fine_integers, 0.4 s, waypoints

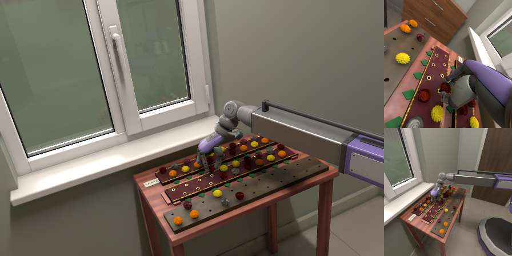R 694 516 51, 0 0 -100, 2 100 0, 20, tips 15 29 122, 24 64 123, 6 64 123, -8 28 65, -17 31 57. Camera -427 711 804, 88 -11 -46, -19 -97 -12
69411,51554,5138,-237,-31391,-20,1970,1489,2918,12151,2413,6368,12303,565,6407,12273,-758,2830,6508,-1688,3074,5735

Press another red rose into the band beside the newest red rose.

69350,51546,4728,-250,-31415,-34,470,1790,5418,11101,2113,4968,11903,565,5057,11724,-815,2881,6340,-1633,3071,5834
